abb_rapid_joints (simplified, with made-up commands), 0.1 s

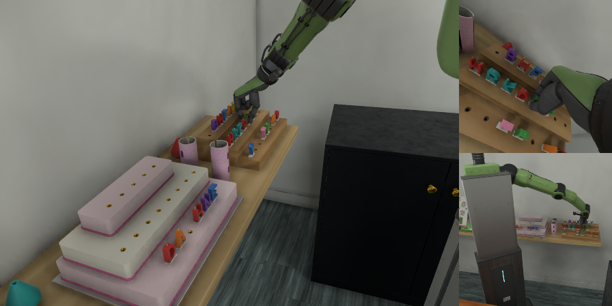R joints -47 63 30 35 92, 59 -754 76, 0 0 -100, 79 -61 0, 0, tips 15 36 124, 16 57 125, 7 44 67, -10 41 59. Torso joints 823. Base. Camera 349 153 478, -22 -85 -48, -96 27 -4
MoveAbsJ [-47.4,62.6,30.3,35.3,92.1], v10, fine, tool0;
g_MoveTo 0.0;
Set_thumb [15.4,36.0,124.0];
Set_index [16.1,56.7,125.4];
Set_middle [6.6,44.1,67.5];
Set_ring [-9.8,40.6,59.0];
Set_torso [823.1];
Set_base [0.0,0.0,0.0];

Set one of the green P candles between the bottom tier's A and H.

MoveAbsJ [-47.4,62.8,30.3,35.3,92.2], v100, fine, tool0;
Set_thumb [16.2,42.9,122.1];
Set_index [17.1,49.9,123.2];
Set_middle [6.4,44.1,65.8];
Set_ring [-9.8,41.3,58.1];
Set_torso [843.2];
